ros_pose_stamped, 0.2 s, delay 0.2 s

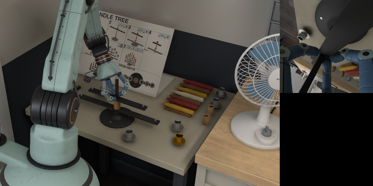R 346 11 90, -20 -55 -81, 98 -13 -15, 15, tips 0 -25 132, 9 12 127, -6 4 125. Base. Camera -848 -716 1039, 74 39 -55, 48 -88 2
pose: {position: {x: 0.3463, y: 0.0111, z: 0.0895}, orientation: {x: 0.700, y: 0.645, z: -0.273, w: 0.141}}
gripper: {position: 0.0152}
thumb: {thumb_x: 0.0000, thumb_y: -0.0245, thumb_z: 0.1322}
index: {index_x: 0.0095, index_y: 0.0116, index_z: 0.1268}
middle: {middle_x: -0.0058, middle_y: 0.0045, middle_z: 0.1247}
base: {forward: 0.0000, left: 0.0000, turn_left: 0.000}

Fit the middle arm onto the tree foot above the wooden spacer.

pose: {position: {x: 0.3467, y: 0.0101, z: 0.0868}, orientation: {x: 0.701, y: 0.644, z: -0.272, w: 0.141}}
gripper: {position: 0.0226}
thumb: {thumb_x: 0.0000, thumb_y: -0.0256, thumb_z: 0.1346}
index: {index_x: 0.0137, index_y: 0.0146, index_z: 0.1273}
middle: {middle_x: -0.0101, middle_y: 0.0074, middle_z: 0.1248}
